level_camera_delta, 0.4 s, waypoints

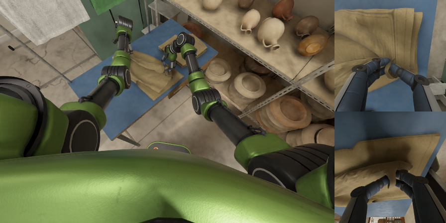R -3 691 571, -20 96 -19, 74 2 -67, 0, tips 0 -7 141, 12 8 145, -12 9 144. L -281 693 722, -5 100 -5, -57 1 82, 0, tips 0 6 141, 12 -10 145, -12 -10 145. Base. Camera 1549, 0 94 35, 100 0 0

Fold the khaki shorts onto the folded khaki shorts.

R518505513492506505500t500515493i500486494m500486493 L518503517498508501500t500486493i500516493m500516493 B500500500
